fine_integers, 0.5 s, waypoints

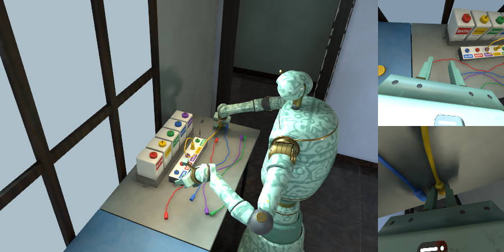R 541 -471 18, 20 -42 -88, 98 10 17, 19. L 471 366 264, 70 -22 -68, -30 -96 0, 38. Base. Camera 23 1351 1346, 31 -75 -58, -92 -39 1
54126,-47110,1839,18329,19504,-2451,1900,47094,36569,26406,27392,-4133,12059,3801,0,0,0

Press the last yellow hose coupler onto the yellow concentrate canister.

54633,-42198,15139,22221,16857,2457,0,47096,36568,26406,27394,-4135,12058,3801,-6,12,-3
